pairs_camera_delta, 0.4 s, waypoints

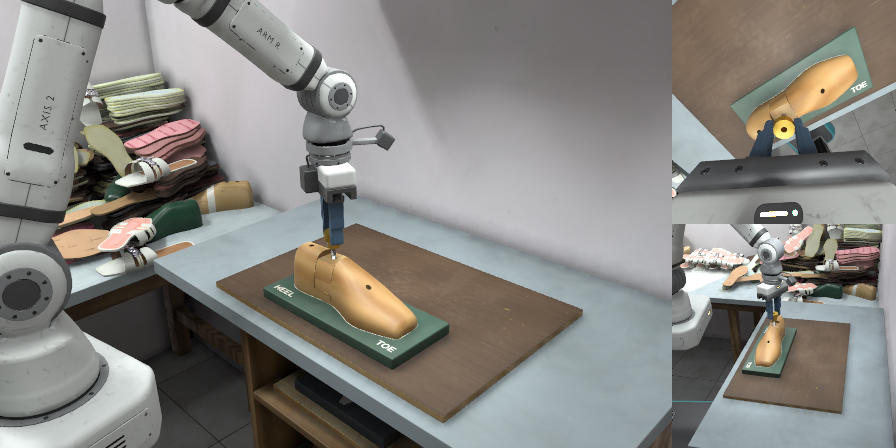R -5 13 1025, 4 92 40, 30 37 -88, 29. Camera 568, -4 -92 -40

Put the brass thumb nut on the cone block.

position x=+1 y=+10 z=+5 rotation rx=+0.0 ry=+0.0 rz=+0.1 grip=-29
